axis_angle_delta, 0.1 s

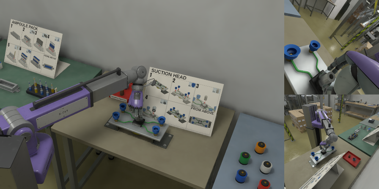R 402 -503 127, 0 -1 -100, -100 1 0, 37, tips 15 20 122, 25 72 123, 6 73 123, -8 29 64, -17 31 57. Camera -945 -579 1392, 77 4 -64, 7 -100 3

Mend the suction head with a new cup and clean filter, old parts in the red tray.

position: 0.0 0.1 0.0; rotation: 0.65 0.33 -0.68 0.6; gripper: 2.2; thumb: 0.2 1.8 -0.5; index: -0.2 -1.2 -0.2; middle: 0.0 -1.0 -0.3; ring: 0.0 0.0 -0.1; little: 0.0 0.0 0.1
